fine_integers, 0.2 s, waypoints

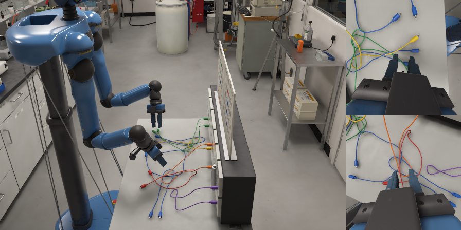R 408 -353 130, 45 21 -87, 42 -91 0, 28. L 403 21 107, -2 -36 -93, -88 46 -16, 28. Base. Camera 365 -1627 1094, 7 87 -49, 100 -9 -3
40818,-35297,13037,-28634,-6278,-7592,2759,40322,2147,10676,14736,-25026,4539,2757,0,0,0

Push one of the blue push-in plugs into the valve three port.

40805,-35314,13039,-28618,-6277,-7596,2759,40593,-4635,9553,10066,-26677,3427,2757,-12,-4,-1
